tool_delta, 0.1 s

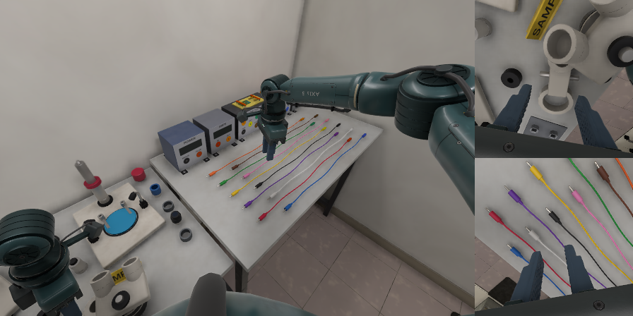R 97 407 494, 0 100 0, -24 0 97, 28. L -339 479 113, -16 98 -15, 78 3 -62, 56. Base. Camera 1369, 0 65 76, 100 0 0

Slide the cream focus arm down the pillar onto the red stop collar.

R500500500500500500500 L479508539495500490500 B500500500
